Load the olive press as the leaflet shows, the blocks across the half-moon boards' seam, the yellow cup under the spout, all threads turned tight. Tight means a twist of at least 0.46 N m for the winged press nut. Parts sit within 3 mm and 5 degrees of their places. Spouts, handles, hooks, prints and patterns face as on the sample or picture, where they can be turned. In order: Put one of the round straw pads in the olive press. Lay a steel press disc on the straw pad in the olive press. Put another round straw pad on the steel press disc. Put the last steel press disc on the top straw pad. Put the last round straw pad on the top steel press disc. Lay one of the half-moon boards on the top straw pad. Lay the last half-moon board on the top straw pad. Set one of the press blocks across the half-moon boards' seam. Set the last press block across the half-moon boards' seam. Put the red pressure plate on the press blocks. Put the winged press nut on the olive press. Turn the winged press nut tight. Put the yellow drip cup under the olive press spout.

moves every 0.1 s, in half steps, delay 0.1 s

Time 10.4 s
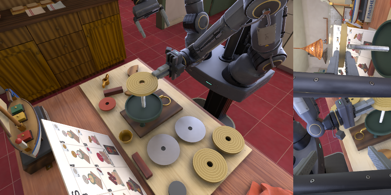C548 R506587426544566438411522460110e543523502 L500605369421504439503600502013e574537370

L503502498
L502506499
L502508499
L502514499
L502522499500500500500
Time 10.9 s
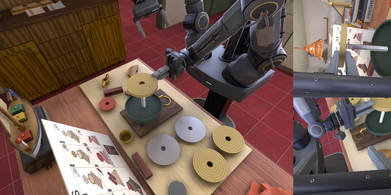C548 R506587426544566438411522460110e542523502 L500606368421503439503600502013e572538370

L502538499502500496500
L502552499506500491500
L501562497510500486500
L501566497510500486500
L501562497510500489500
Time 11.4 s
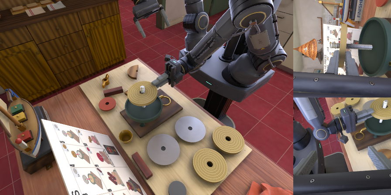C548 R505587426544566438411522460110e543523502 L500618368421512440509599507013e567544369

L499552498506500491500
L501532497504498495500
L501516497503498498510
L501504497500500500509
hold
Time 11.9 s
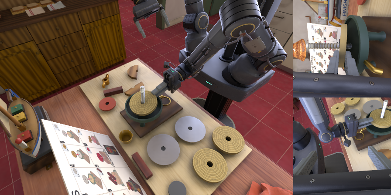C548 R506587426544566438411522460110e542523502 L500630368422521441517598513013e562550367

hold
hold
hold
hold
hold
L502500499504500495500
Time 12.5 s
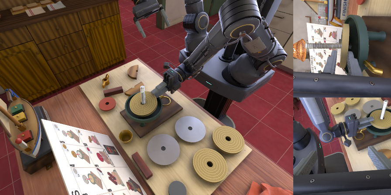C548 R506587426544566438411522460110e542523502 L499630368422521441517598513022e561550367

L502502499510500489500
L502504499517498478500
L503506501524500466500
L504508500530500460500
L506506501531500462500
